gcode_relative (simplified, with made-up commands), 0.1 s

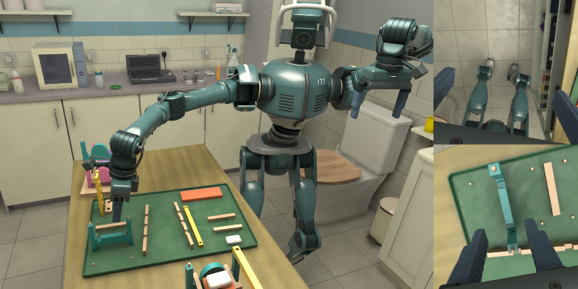R 506 -640 133, 3 -21 -98, -99 -15 0, 43. L 477 62 406, 0 0 -100, 0 -100 0, 110. Base. Camera 1202 -458 691, -88 11 -45, 11 99 4

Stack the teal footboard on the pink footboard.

T1 G91 G1 X0.0 Y0.0 Z-2.6 A0.2 B-0.1 C0.0 S42.7
